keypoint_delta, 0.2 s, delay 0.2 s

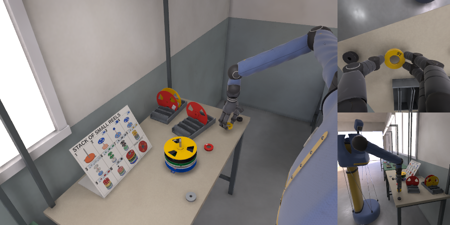R 341 990 1235, -1 100 -1, -79 -2 -62, 46, tips 0 -34 176, 15 34 178, -15 35 178. Base. Camera 1040, -3 58 81, 100 4 0

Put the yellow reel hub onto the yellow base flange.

R500494501488499491511499509t500513497i500490498m500490498 B500500500
